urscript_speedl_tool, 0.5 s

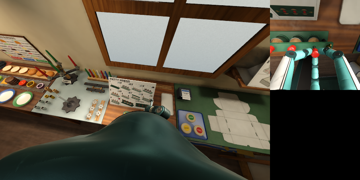R 121 749 191, 6 100 -3, 77 -7 -63, 20, tips 0 -18 152, 16 9 152, -15 9 152. Base. Camera 887, 0 86 51, 100 0 0

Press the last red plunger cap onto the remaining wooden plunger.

speedl(in_tool([-0.001, -0.006, 0.051, -0.03, -0.01, 0.00]), a=5)
rq_move(247)
set_thumb([0.000, 0.000, 0.000])
set_index([0.000, 0.000, 0.000])
set_middle([0.000, 0.000, 0.000])
set_base([0.000, 0.000, 0.000])
